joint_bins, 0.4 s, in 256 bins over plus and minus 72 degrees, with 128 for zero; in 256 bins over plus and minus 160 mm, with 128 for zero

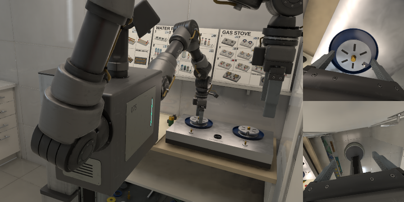R joints 164 -1 -141 92 -32 72 -172, 450 -76 479, 0 0 -100, 0 -100 0, 110. L joints -6 127 -64 103 -16 24 -63, 194 721 122, 0 0 -100, 30 -95 0, 110. Torso joints 722. Base. Camera 393 -643 631, -32 90 -30, 93 36 5

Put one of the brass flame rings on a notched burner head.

128 128 128 128 128 128 128 255 139 137 116 137 129 129 138 162 129 128 128 128
